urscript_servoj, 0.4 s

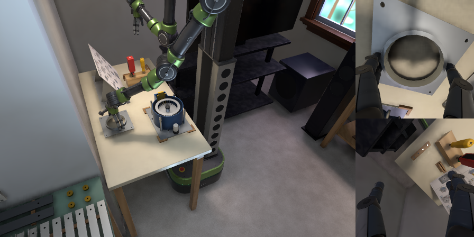R joints 65 -3 126 -34 -98 -133, 180 -577 1122, 0 1 -100, 57 82 1, 126, tips 0 -75 145, 12 74 146, -12 75 146. L joints -22 25 38 46 -46 99, 541 -26 827, 0 0 -100, 26 -97 0, 126, tips 0 75 145, 12 -74 146, -12 -74 147. Torso joints 823. Base. Camera 605 1048 1867, -29 -64 -71, -91 41 1
servoj([1.1385, -0.0450, 2.1905, -0.5906, -1.7191, -2.3209]) # right
rq_move(0) # right
set_thumb([0.000, -0.075, 0.145]) # right
set_index([0.012, 0.074, 0.146]) # right
set_middle([-0.012, 0.075, 0.146]) # right
servoj([-0.3833, 0.4285, 0.6584, 0.7986, -0.7956, 1.7246]) # left
rq_move(0) # left
set_thumb([0.000, 0.075, 0.145]) # left
set_index([0.012, -0.074, 0.146]) # left
set_middle([-0.012, -0.074, 0.147]) # left
set_torso([0.823])
set_base([0.000, 0.000, 0.0000])

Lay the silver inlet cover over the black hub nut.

set_thumb([0.000, -0.076, 0.145]) # right
set_middle([-0.012, 0.074, 0.146]) # right
servoj([-0.3830, 0.4304, 0.6537, 0.8008, -0.7935, 1.7213]) # left
rq_move(11) # left
set_thumb([0.000, 0.070, 0.146]) # left
set_index([0.012, -0.069, 0.146]) # left
set_middle([-0.012, -0.070, 0.147]) # left
set_base([0.000, 0.000, -0.0001])
